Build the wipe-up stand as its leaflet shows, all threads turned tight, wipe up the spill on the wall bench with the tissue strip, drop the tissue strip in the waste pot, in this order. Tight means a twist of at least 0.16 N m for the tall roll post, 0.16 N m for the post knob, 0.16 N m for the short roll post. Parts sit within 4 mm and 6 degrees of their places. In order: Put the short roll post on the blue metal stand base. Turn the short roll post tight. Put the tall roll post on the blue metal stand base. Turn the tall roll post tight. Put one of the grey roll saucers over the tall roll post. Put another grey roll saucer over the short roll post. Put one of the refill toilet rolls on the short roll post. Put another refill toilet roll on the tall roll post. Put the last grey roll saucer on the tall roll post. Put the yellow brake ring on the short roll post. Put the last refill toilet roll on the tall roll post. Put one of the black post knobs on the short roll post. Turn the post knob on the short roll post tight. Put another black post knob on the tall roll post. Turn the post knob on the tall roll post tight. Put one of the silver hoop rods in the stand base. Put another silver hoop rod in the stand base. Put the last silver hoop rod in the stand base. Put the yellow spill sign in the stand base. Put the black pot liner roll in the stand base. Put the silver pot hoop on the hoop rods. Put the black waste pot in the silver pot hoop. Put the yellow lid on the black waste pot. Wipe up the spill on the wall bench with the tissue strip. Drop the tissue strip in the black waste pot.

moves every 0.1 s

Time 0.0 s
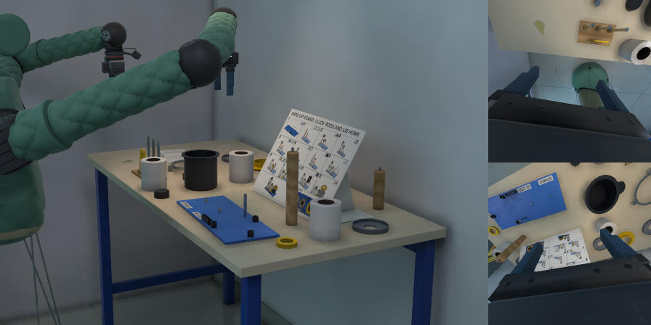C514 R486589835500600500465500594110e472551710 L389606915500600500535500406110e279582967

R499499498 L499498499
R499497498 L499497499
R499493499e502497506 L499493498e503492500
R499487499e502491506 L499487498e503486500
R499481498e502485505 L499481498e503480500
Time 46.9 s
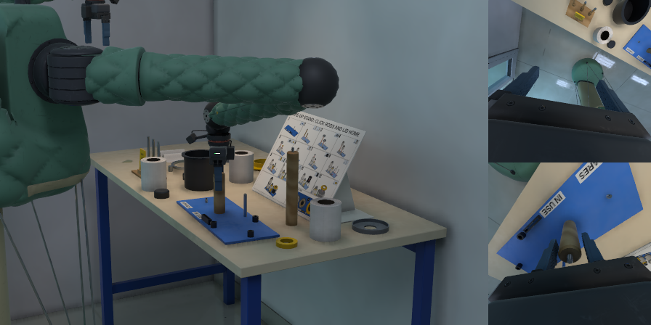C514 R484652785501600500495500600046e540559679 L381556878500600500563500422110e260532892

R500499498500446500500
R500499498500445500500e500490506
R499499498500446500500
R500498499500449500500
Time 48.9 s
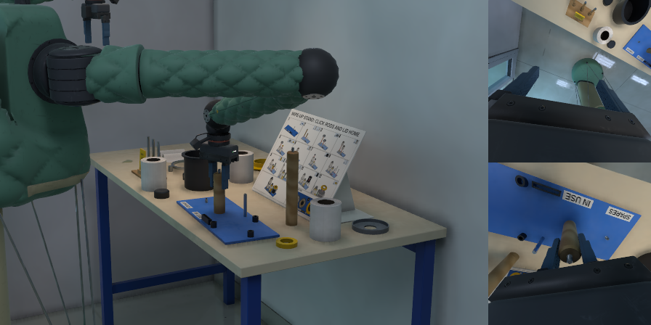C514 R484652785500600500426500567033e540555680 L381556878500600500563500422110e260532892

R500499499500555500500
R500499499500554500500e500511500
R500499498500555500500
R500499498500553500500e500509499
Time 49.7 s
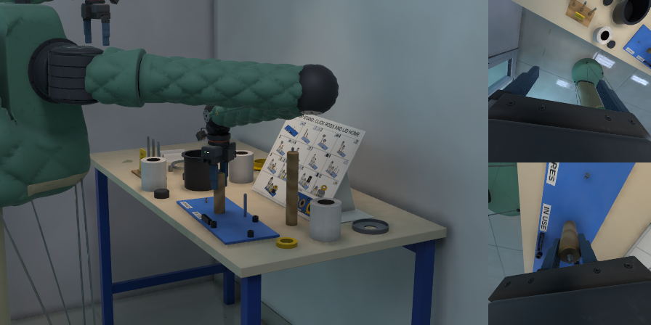C514 R484652785500600500566500575033e540563677 L381556878500600500563500422110e260532892

R500499498500555500500e499511501
R500499498500555500500
R500499498500554500500e499511500
R500499498500555500500
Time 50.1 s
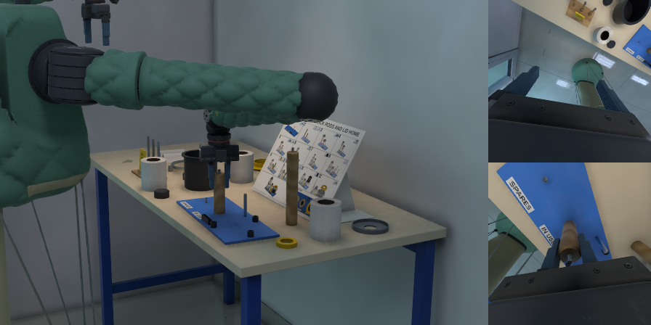C514 R484652785500600500600500508033e540567676 L381556878500600500563500422110e260532892

R500499498500555500500e499512499
R500499498500555500500
R499499498500555500500e499510500
R499499498500554500500
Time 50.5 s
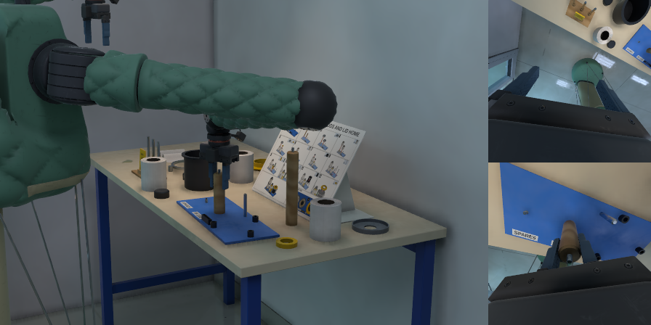C514 R484652785500600500577500436033e539572675 L381556878500600500563500422110e260532892

R500499498500551500500
R500499499500535500500
hold
hold
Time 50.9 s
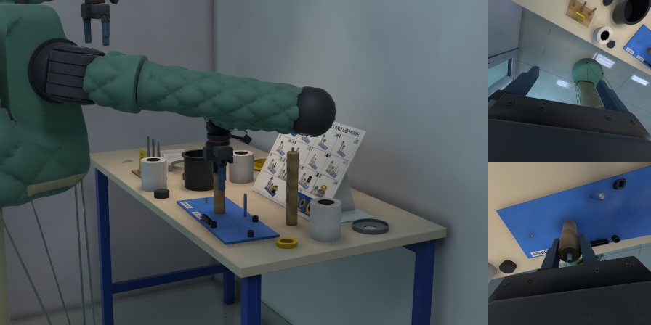C514 R484652785500600500538500408033e539575674 L381556878500600500563500422110e260532892

hold
R500500498500501500517
hold
hold
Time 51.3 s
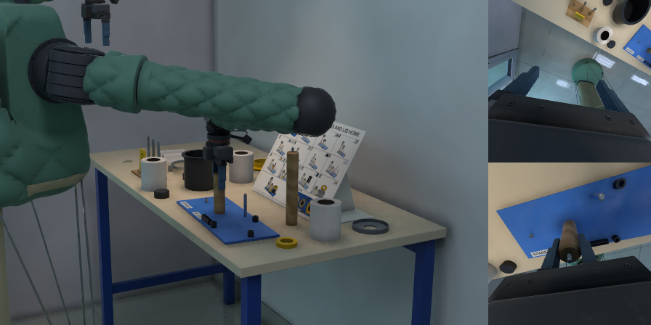C514 R484652785500600500538500408039e539575674 L381556878500600500563500422110e260532892

hold
hold
hold
hold
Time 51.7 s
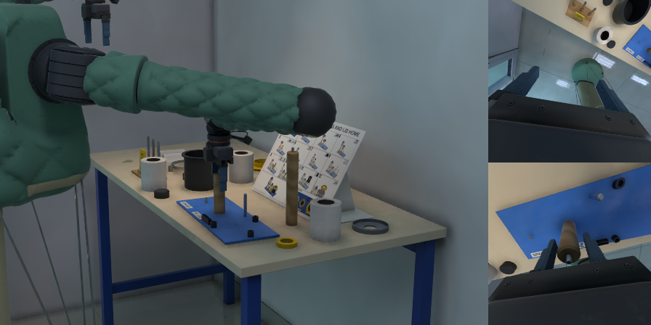C514 R484653785500600500538500407050e539575674 L381556878500600500563500422110e260532892

hold
hold
R500488499
R500475499e502487502
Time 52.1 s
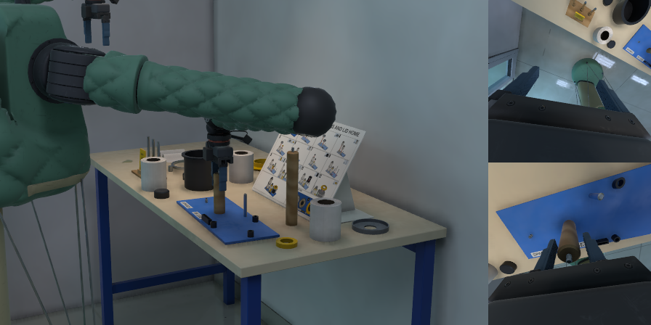C514 R484651785500600500538500407050e539575673 L381556878500600500563500422110e260532892

R500462499e502480503
R500456499500497500503e503477500
R504456497500486500500
R510463495500475500504
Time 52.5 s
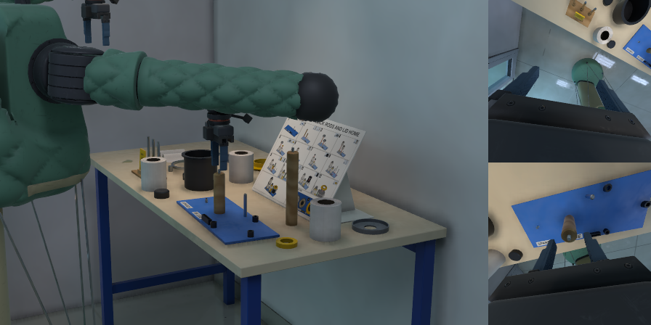C514 R485635785500600500545500411053e540565672 L381556878500600500563500422110e260532892

R518469492500468500500
R525474489500466500503
R529480488500466500500e498488479
R531483487500466500503e497489480
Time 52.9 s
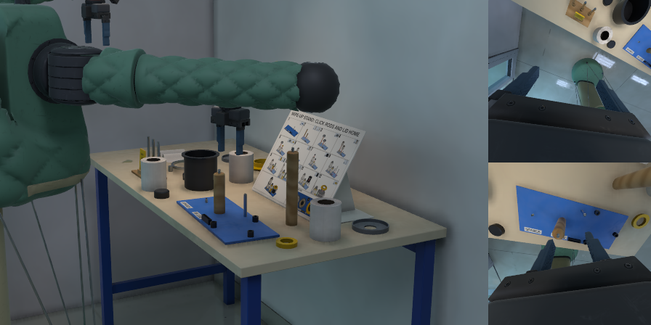C514 R494624781500600500580500440058e539559664 L381556877500600500563500422110e260532892

R532486487500466500500e497490479
R533488486500466500500
R534490486500465500500
R533492486500466500500
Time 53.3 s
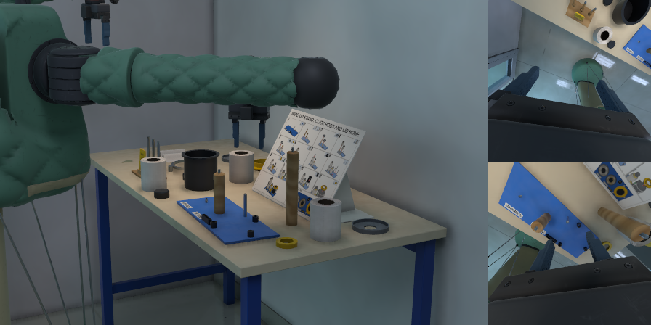C514 R508620776500600500599500486061e537556654 L381556878500600500563500422110e260532892

R535492486500466500500
R534492486500465500500
R535492486501465500500e496497485
R534492486501466499500e496495487 Le503493501
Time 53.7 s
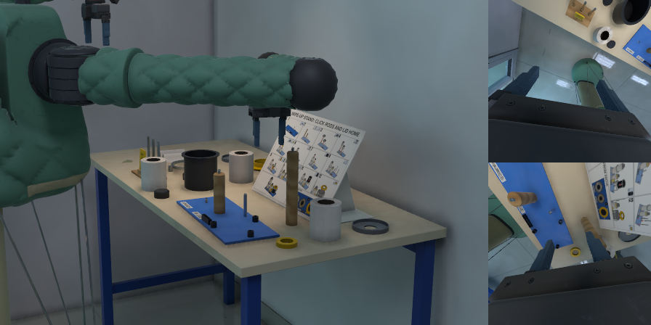C514 R522617771499600500594501534061e535555646 L381556878500600500563500422110e260532892

R531493487500469499500
R527494488500472500500
R522494491500477500500
R518496492500482500500
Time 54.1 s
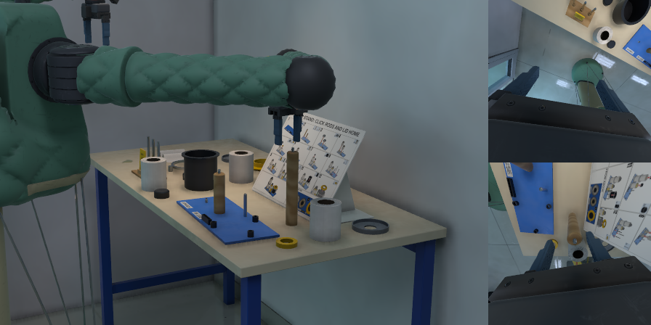C514 R534614767500600500573500569061e533554640 L381556877500600500563500422110e260532892

R510497495500488500500
R506497496500493500500
R503498498
hold
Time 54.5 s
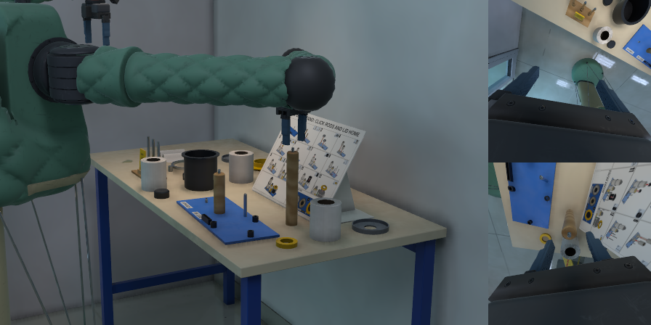C514 R537614766499600500564500577061e533554639 L381556877500600500563500422110e260532892

hold
hold
hold
hold
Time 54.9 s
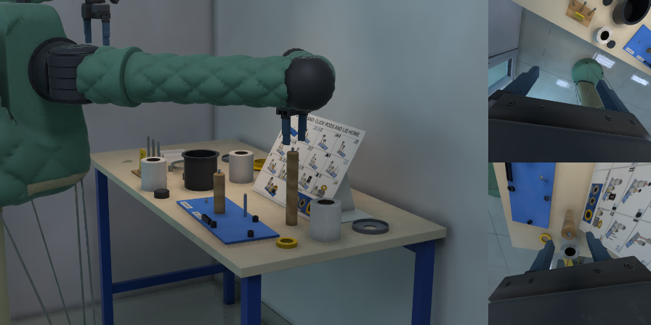C514 R537614766500600500564500577061e533554639 L381556877500600500563500422110e260532892

R499498498
hold
hold
R499499499
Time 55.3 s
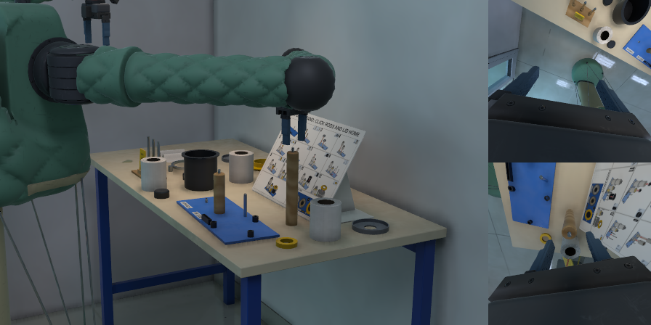C514 R537614766500600500564500577061e533554639 L381556877500600500563500422110e260532892

hold
hold
hold
hold
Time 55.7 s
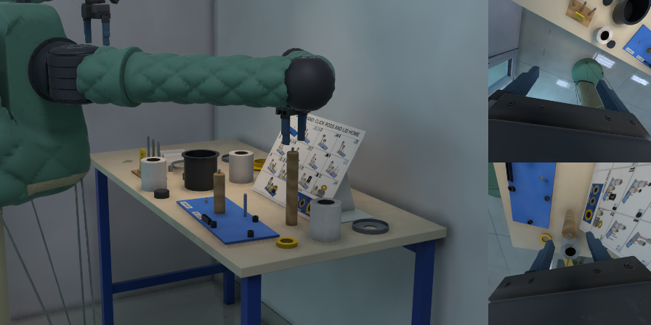C514 R537614766500600500564500577061e533554639 L381556877500600500563500422110e260532892

hold
hold
R499511499
R498524500
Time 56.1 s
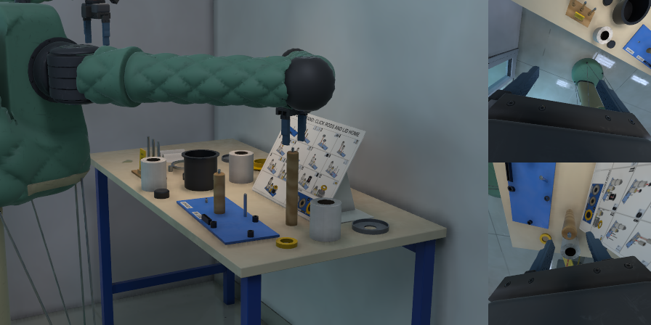C514 R537615766500600500564500577061e533554639 L381556877500600500563500422110e260532892

R498533500e503510507
R499534499
R500528499
R500517499
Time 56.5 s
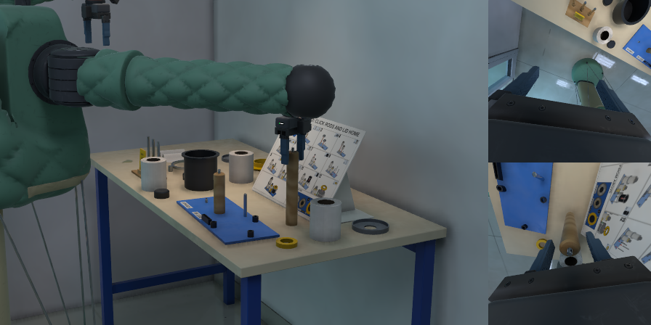C514 R537629766499600500564501577061e533559640 L381556878500600500563500422110e260532892

R499508499
hold
hold
R500498499500500499460
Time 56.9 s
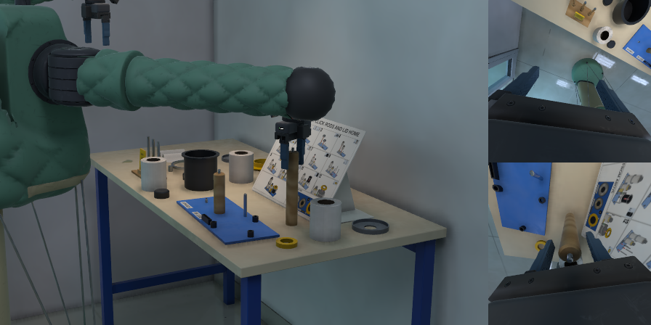C514 R536631766500600500564500577061e533560640 L381556877500600500563500422110e260532892

R500499499500500499460
R500499499500500500460
R500499499500500500466
hold
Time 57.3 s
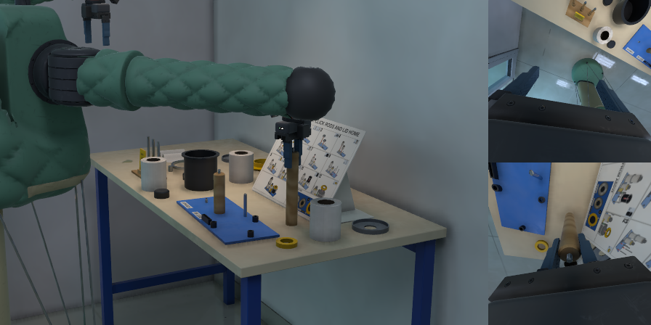C514 R537631766500600500564500577033e534559641 L381556877500600500563500422110e260532892

hold
R497488500501499500500
R492479504
R479476513500497500500
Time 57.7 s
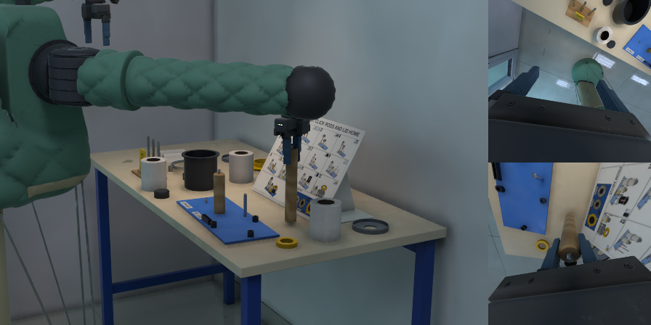C514 R535627767500600500563500577033e534558641 L382556877500600500563500422110e260532892

R466482523500496500500
R457488529500495500500e511495537
R454493532500494500500e511496543
R452497533500494500500e509499547
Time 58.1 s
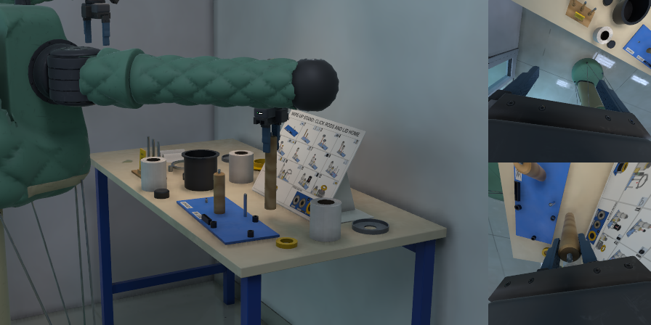C514 R519622778500600500558500582033e537556654 L381556878500600500563500422110e260532892

R453499532500495500500e509502547
R452499532500495500500e508503549
R453499531500494500500e506505550
R452499531501494501500e503504554
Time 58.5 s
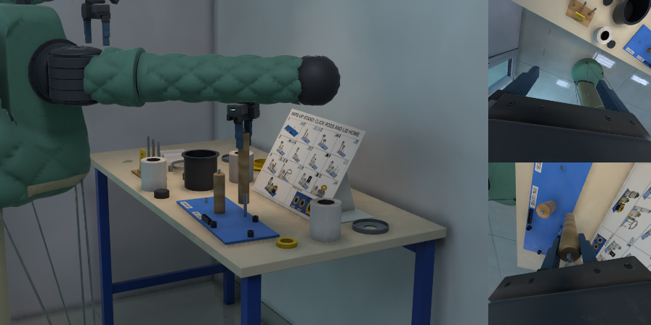C514 R500623792501600500551500586033e540557673 L381556878500600500563500422110e260532892

R452499532501495501500e501503556
R456499529500495500500e500504552
R460499526500495500500e498504549
R468499520500496500500e497504540
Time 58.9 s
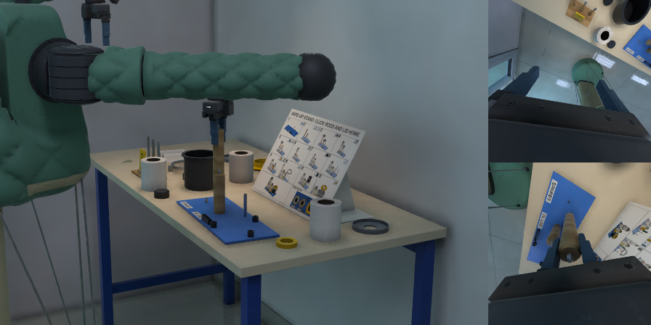C514 R481623805501600500545500589033e540557694 L381556878500600500563500422110e260532892

R476499515501497500500e497503530
R484498510e497502522
R491498505e498502514
R496499501e499502508
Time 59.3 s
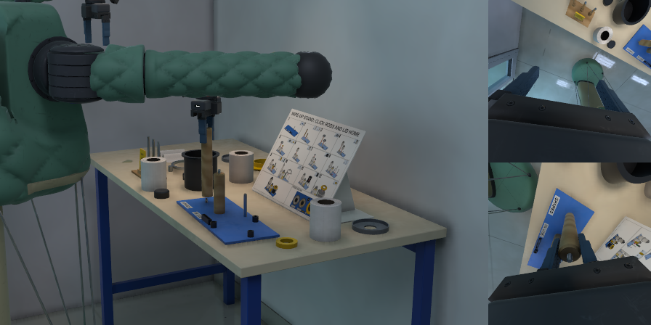C514 R474623810501600500542500591033e539557702 L381556878500600500563500422110e260531892

R499499499
hold
hold
hold
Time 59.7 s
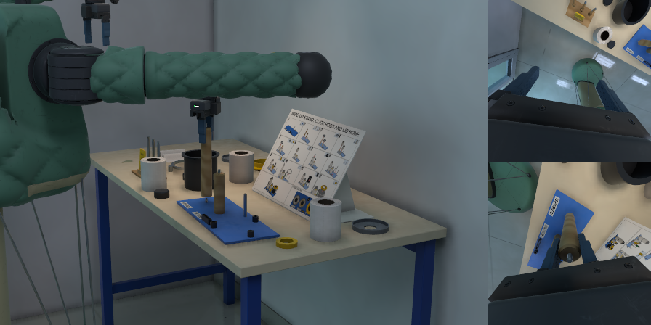C514 R474623810500600500542499591033e539557703 L381556878500600500563500422110e260532892

hold
hold
hold
hold
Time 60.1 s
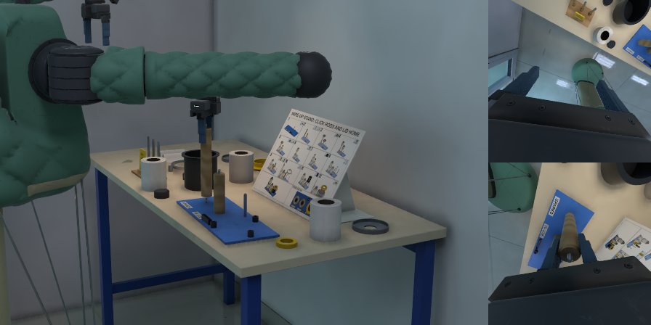C514 R474623810500600500542499591033e539557703 L381556878500600500563500422110e260532892

R499501500
R498503500
R498505500
R499506499
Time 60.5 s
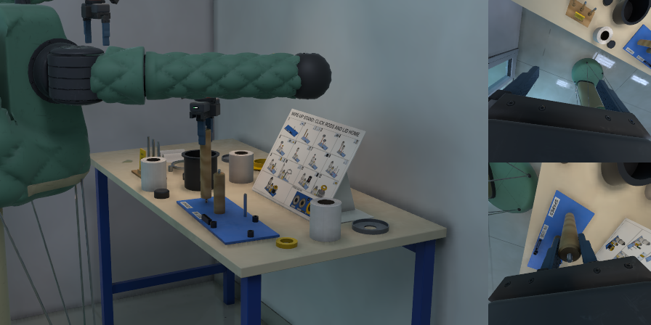C514 R473625810500600500542500591033e539558703 L381556878500600500563500422110e260532892

R500508499
R500509498
R500510498
hold
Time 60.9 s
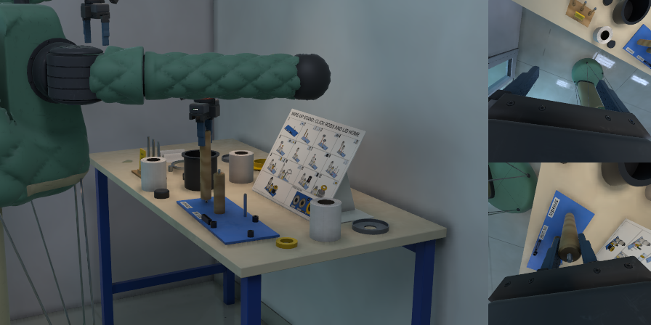C514 R473625810501600501542499591033e539559703 L381556877500600500563500422110e260531892

R501510499499500501500
hold
hold
R500504498500500500500
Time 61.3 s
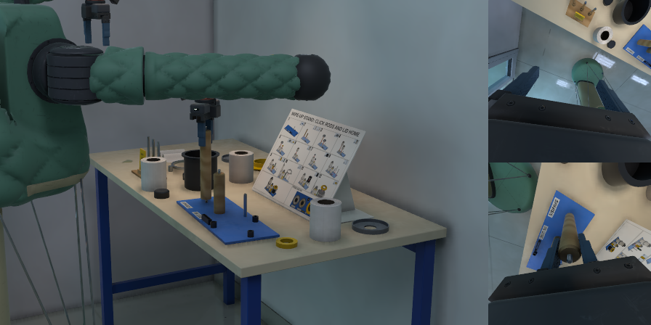C514 R473626811500600500542500591033e539559704 L381556878500600500563500422110e260531892

R499499498
R499495498
R499491498
R499490499
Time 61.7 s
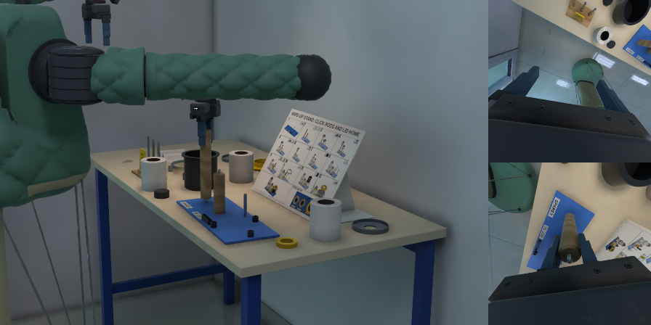C514 R473625811500600500542500591033e539559703 L382556878500600500563500422110e260532892

R499492499
hold
hold
hold
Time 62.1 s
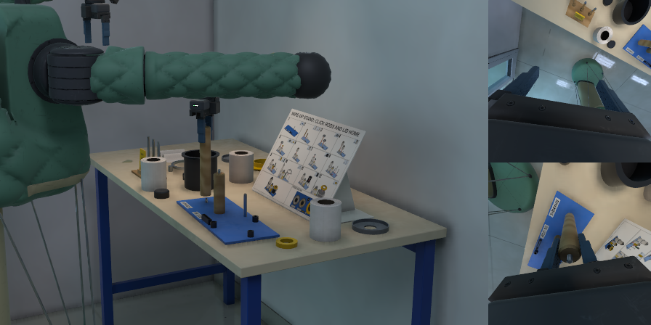C514 R473623811500600500542500591033e539558704 L381556878500600500563500422110e260532892

hold
R500498498
hold
R501497498
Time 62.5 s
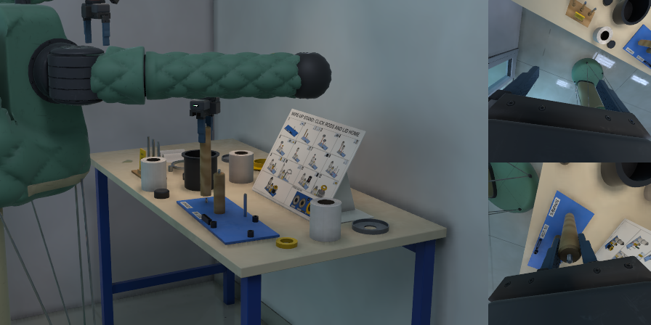C514 R473623811500600500542500591033e539558703 L381556878500600500563500422110e260532892

hold
hold
hold
hold
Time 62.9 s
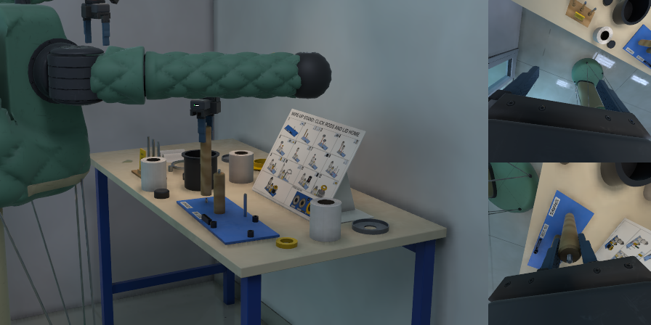C514 R473623811500600500542500591033e539558703 L381556878500600500563500422110e260532892

hold
hold
hold
hold
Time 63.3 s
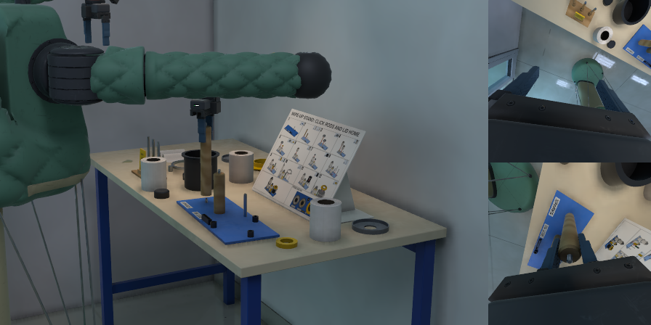C514 R473623811500600500542500591033e539558703 L381556878500600500563500422110e260532892

R499502499
R499504499
R499507498
R500507498
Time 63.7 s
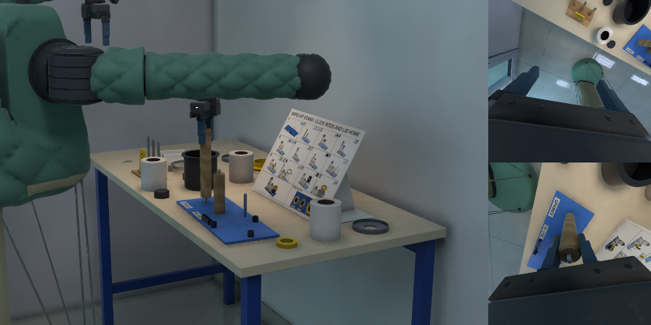C514 R473625811500600500542500591033e539559703 L381556878500600500563500422110e260532892

R500508499
R500508499
R499505499
hold
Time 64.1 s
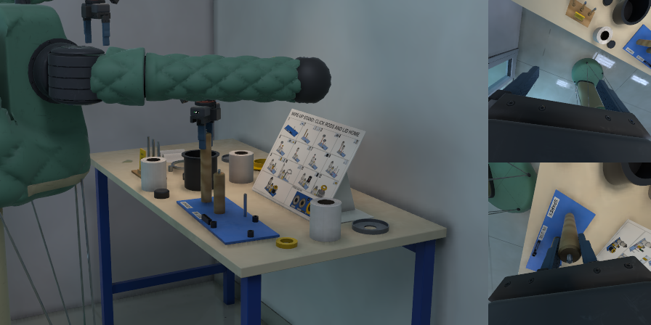C514 R473628811500600500542500591033e539561704 L381556877500600500563500422110e260532892

R499501499
hold
R499501499500504500500
R499500499500521500500e500501503
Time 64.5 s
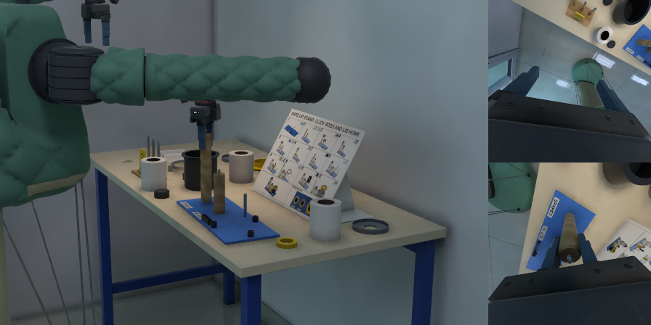C514 R473628811500600500544500590033e539561704 L381556878500600500563500422110e260532892

R499500499501541500500
R499500499500552500500
R499500499501555500500
R499500499501554500500e499508502
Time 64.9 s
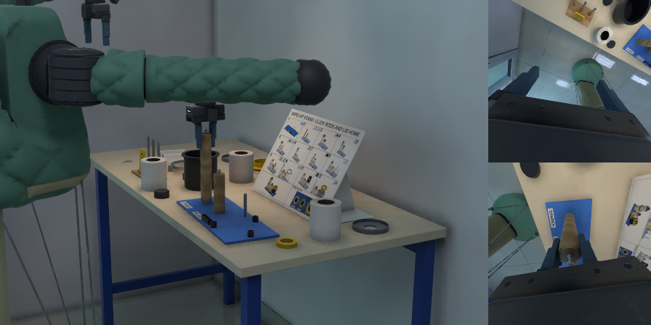C514 R473628811500600500589500545033e539563703 L381556878500600500563500422110e260532892

R499500499501554500500
R499500499501555500500e499507502
R499500499500556500500
R499500499500555500500
